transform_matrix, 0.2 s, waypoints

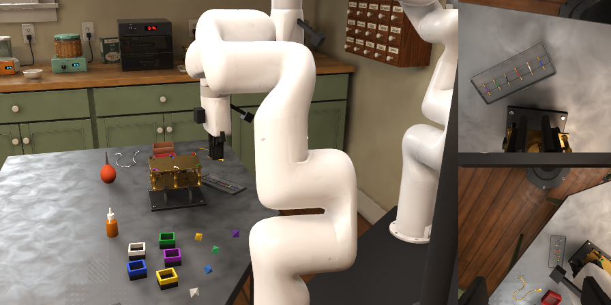R 372 -124 338, 0 0 -100, 0 100 0, 89. L 495 9 126, -1 1 -100, -88 47 1, 13. Camera -314 905 561, 61 -71 -35, -76 -65 -1
right matrix: -1.000 0.000 0.000 0.372 0.000 1.000 0.000 -0.124 0.000 0.000 -1.000 0.338; gripper: 0.089
left matrix: -0.475 -0.880 -0.008 0.495 -0.880 0.475 0.007 0.009 -0.002 0.011 -1.000 0.126; gripper: 0.013

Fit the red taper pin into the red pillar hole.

left matrix: -0.356 -0.935 -0.003 0.512 -0.935 0.356 0.000 -0.002 0.001 0.003 -1.000 0.090
